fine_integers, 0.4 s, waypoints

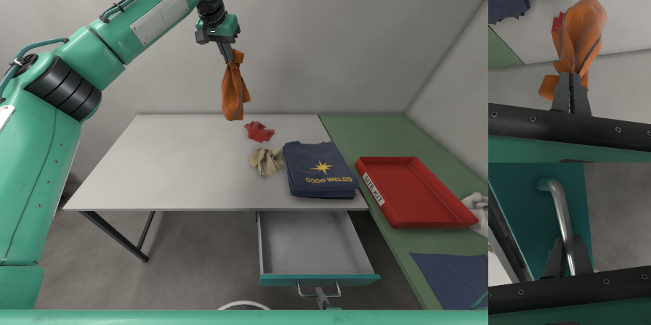R 253 -264 697, 82 1 -57, -57 -1 -82, 12. L 794 51 1296, 44 -23 -87, 44 90 -1, 3. Base. Head 0 45. Camera 138 0 1469, 70 0 -71, 0 -100 0
25322,-26382,69700,-16438,16269,-8580,1167,79447,5085,129614,5848,25639,-1768,329,0,0,0,10,7849

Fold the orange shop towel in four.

23517,-26629,69736,-16538,16396,-8406,0,79349,5073,129689,5769,25705,-1707,0,-24,27,2,10,7861
